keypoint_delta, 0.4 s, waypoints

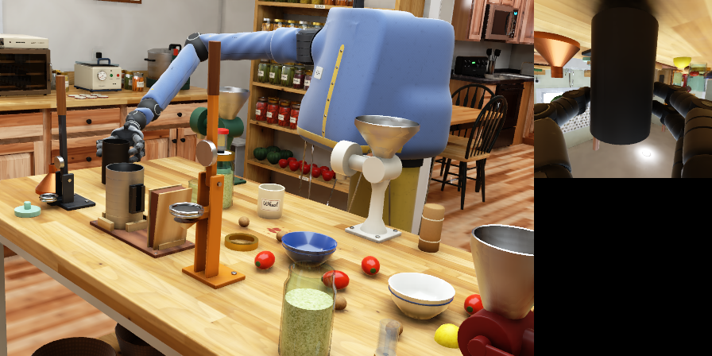R -462 482 2016, -4 26 -97, 100 0 -4, 82, tips 0 -55 176, 15 50 178, -15 50 178. Base. Camera 591, 2 25 97, 100 -8 0

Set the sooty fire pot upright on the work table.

R498505500515502500485502500t500522498i500483498m500482498 B500500500
